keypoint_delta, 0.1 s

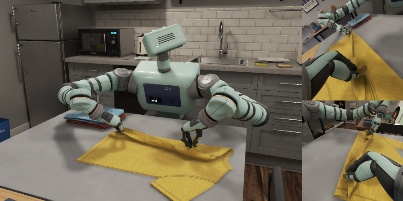R -127 402 961, 22 78 59, 87 12 -47, 0, tips 11 29 105, 18 40 105, 3 41 106. L 138 390 799, 9 97 23, 97 -3 -25, 0, tips 13 -30 105, 18 -42 106, 5 -43 106. Base. Camera 1242, 0 28 96, 100 0 0

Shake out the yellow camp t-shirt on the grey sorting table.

R502489506498502497498502497t507541477i496476486m502485491 L504481510495502498504501495t506461477i496525485m499513492 B500500500
